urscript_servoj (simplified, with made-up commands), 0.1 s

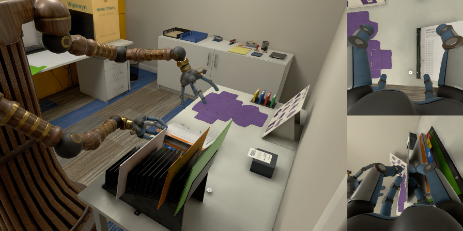R joints -25 45 -89 69 -42 -89 -45, 590 378 108, 98 18 -3, -12 50 -86, 31, tips 0 -24 179, 26 0 179, -1 27 179, -23 0 178. L joints 84 67 -79 101 62 -72 133, 720 609 238, 54 0 -84, 44 -86 28, 195, tips 0 110 179, 110 0 179, 0 -110 179, -110 0 179. Torso joints 349. Base. Camera 988 -654 896, -27 81 -53, 93 35 6
right: servoj([-0.4446, 0.7829, -1.5603, 1.2013, -0.7297, -1.5544, -0.7813])
right: rq_move(214)
right: set_thumb([0.000, -0.024, 0.179])
right: set_index([0.026, 0.000, 0.179])
right: set_middle([-0.001, 0.027, 0.179])
right: set_ring([-0.023, 0.000, 0.178])
left: servoj([1.4716, 1.1612, -1.3847, 1.7609, 1.0746, -1.2573, 2.3215])
left: rq_move(0)
left: set_thumb([0.000, 0.110, 0.179])
left: set_index([0.110, 0.000, 0.179])
left: set_middle([0.000, -0.110, 0.179])
left: set_ring([-0.110, 0.000, 0.179])
set_torso([0.349])
set_base([0.000, 0.000, 0.0000])

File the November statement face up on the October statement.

right: servoj([-0.3688, 0.7658, -1.5585, 1.3215, -0.6593, -1.4983, -0.8472])
right: set_thumb([0.000, -0.024, 0.178])
right: set_middle([-0.001, 0.027, 0.180])
left: servoj([1.4720, 1.1614, -1.3845, 1.7623, 1.0744, -1.2580, 2.3225])
set_base([0.000, 0.000, -0.0003])
